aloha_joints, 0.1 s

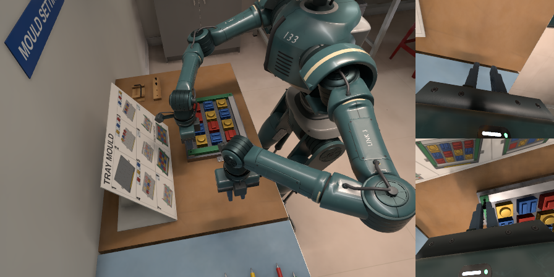R joints 75 -3 -87 72 -106 89 74, 444 92 82, 0 0 -100, 1 -100 0, 8. L joints 68 83 -79 127 -99 83 -45, 329 340 118, 0 0 -100, -100 -1 0, 26. Torso joints 429. Base. Camera 426 718 832, -5 -65 -76, -99 15 -6
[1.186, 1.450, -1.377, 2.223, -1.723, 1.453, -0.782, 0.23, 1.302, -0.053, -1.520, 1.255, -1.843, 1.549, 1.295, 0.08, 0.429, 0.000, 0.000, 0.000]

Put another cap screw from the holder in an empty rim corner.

[1.186, 1.450, -1.378, 2.223, -1.722, 1.453, -0.782, 0.23, 1.295, -0.053, -1.525, 1.252, -1.849, 1.539, 1.293, 0.00, 0.429, 0.000, 0.000, 0.000]
